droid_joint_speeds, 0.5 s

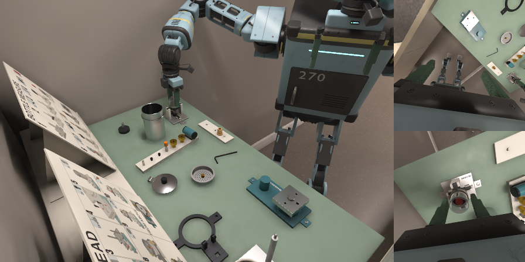R joints 63 117 -66 116 100 -63 -142, 250 -584 87, 0 0 -100, 59 81 0, 52. L joints 134 4 -70 75 -71 115 -101, 432 -16 400, 0 0 -100, 0 -100 0, 110. Torso joints 451. Camera 1119 -110 666, -73 -31 -61, -37 93 -3

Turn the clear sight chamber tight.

[-0.04, 0.01, 0.02, 0.00, 0.02, 0.02, 0.48, 0.73, 0.00, 0.00, 0.00, 0.00, 0.00, 0.00, 0.00, 0.00, 0.000]
